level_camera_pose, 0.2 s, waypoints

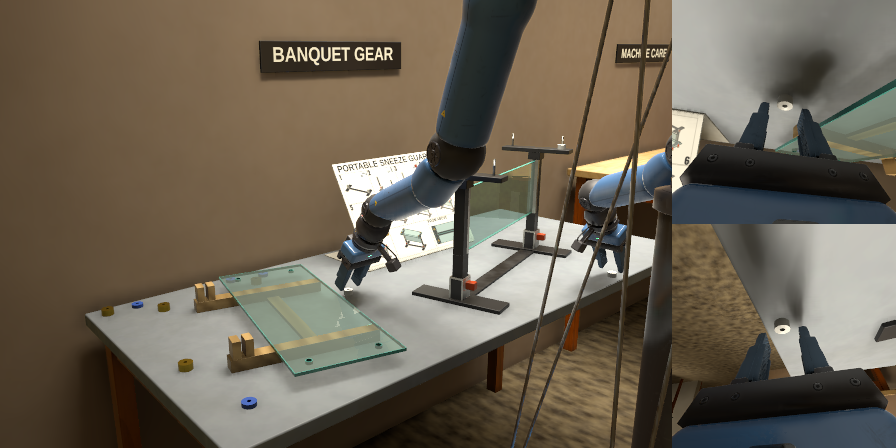R 688 497 1453, 39 87 31, -62 0 78, 40. L 20 498 1367, -31 87 39, -79 0 -62, 40. Base. Camera 532, -1 25 97, 100 2 0
R672624613539587531438500578040 L505625592469587539421500438040 B500500500

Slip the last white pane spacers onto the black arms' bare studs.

R673628613539587531438500578000 L504628593469587539421500438000
